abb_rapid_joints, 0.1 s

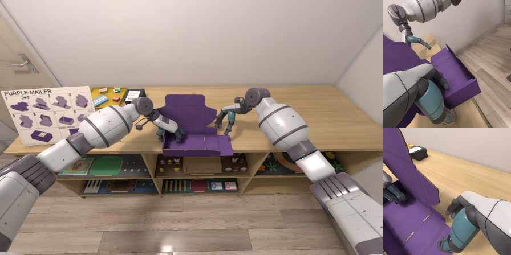R joints 46 32 -32 85 63 -80 16, 691 -168 70, -43 30 -85, 88 33 -33, 70, tips 22 13 153, 30 103 154, 6 103 154. L joints 55 38 -58 87 85 -67 -57, 648 122 24, 1 3 -100, -1 100 3, 64, tips 21 -15 154, 30 -98 155, 6 -101 155. Torso joints 553. Base. Head 0 48. Camera 123 1 712, 67 0 -74, 0 -100 0
T_ROB_R: MoveAbsJ [45.6,31.9,-31.8,84.9,62.7,-80.4,16.3], vmax, fine, tool0;
T_ROB_R: g_MoveTo 69.9;
T_ROB_R: Set_thumb [21.6,12.8,153.0];
T_ROB_R: Set_index [30.1,103.1,154.4];
T_ROB_R: Set_middle [6.0,103.0,154.5];
T_ROB_L: MoveAbsJ [55.1,38.4,-57.7,86.9,84.9,-66.9,-56.9], vmax, fine, tool0;
T_ROB_L: g_MoveTo 64.3;
T_ROB_L: Set_thumb [21.3,-14.6,153.5];
T_ROB_L: Set_index [29.7,-97.6,154.5];
T_ROB_L: Set_middle [6.2,-100.9,154.6];
Set_torso [553.5];
Set_base [0.0,0.0,0.0];
Set_head [0.2,48.3];

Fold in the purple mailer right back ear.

T_ROB_R: MoveAbsJ [42.0,32.2,-29.7,87.6,64.6,-76.8,15.0], vmax, fine, tool0;
T_ROB_R: g_MoveTo 69.5;
T_ROB_R: Set_thumb [21.3,12.4,153.0];
T_ROB_R: Set_index [30.1,102.9,154.4];
T_ROB_L: MoveAbsJ [55.7,37.8,-59.4,86.6,81.5,-67.0,-55.4], vmax, fine, tool0;
T_ROB_L: g_MoveTo 71.7;
T_ROB_L: Set_thumb [21.4,-14.7,153.6];
T_ROB_L: Set_index [29.8,-110.0,155.5];
T_ROB_L: Set_middle [5.4,-102.7,155.5];
Set_torso [551.5];
Set_base [-0.1,0.0,0.0];
